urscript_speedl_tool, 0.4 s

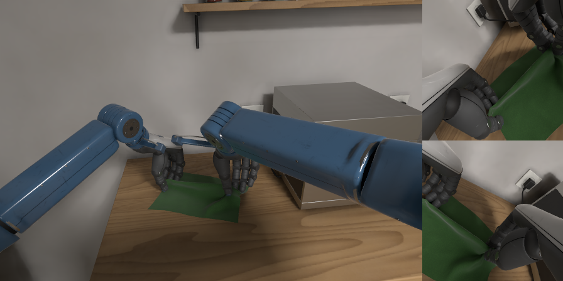R 37 472 623, 1 100 -1, 24 0 97, 0, tips 20 57 177, 30 73 179, 6 72 177, -18 70 172, -39 73 155. L -145 496 688, 0 100 0, -50 0 -87, 26, tips 21 -43 176, 30 -90 178, 6 -90 177, -18 -91 173, -40 -94 155. Camera 521, -1 46 89, 100 3 0

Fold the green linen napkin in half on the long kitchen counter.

speedl(in_tool([0.000, 0.000, 0.000, 0.00, 0.00, 0.00]), a=5) # right
rq_move(255) # right
set_thumb([0.000, 0.000, 0.000]) # right
set_index([0.000, 0.000, 0.000]) # right
set_middle([0.000, 0.000, 0.000]) # right
set_ring([0.000, 0.000, 0.000]) # right
set_little([0.000, 0.000, 0.000]) # right
speedl(in_tool([0.008, 0.001, -0.001, 0.00, 0.00, 0.03]), a=5) # left
rq_move(194) # left
set_thumb([0.000, 0.009, 0.000]) # left
set_index([0.000, -0.007, 0.000]) # left
set_middle([0.000, -0.007, 0.000]) # left
set_ring([0.000, -0.010, 0.000]) # left
set_little([0.002, -0.007, 0.000]) # left
